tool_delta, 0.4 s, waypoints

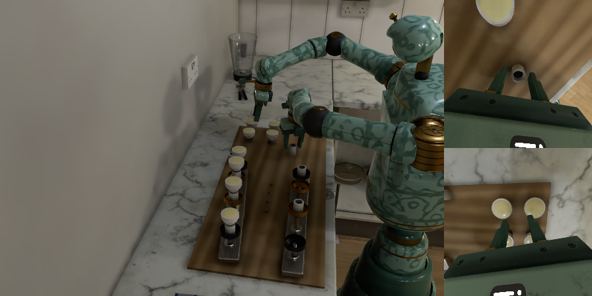R 129 804 1627, -17 99 0, 0 0 100, 40. L 262 860 1483, -3 99 17, 99 0 17, 45. Base. Camera 1821, -1 51 86, 100 1 0

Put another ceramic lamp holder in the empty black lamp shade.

L500500502500500500460 B500500500
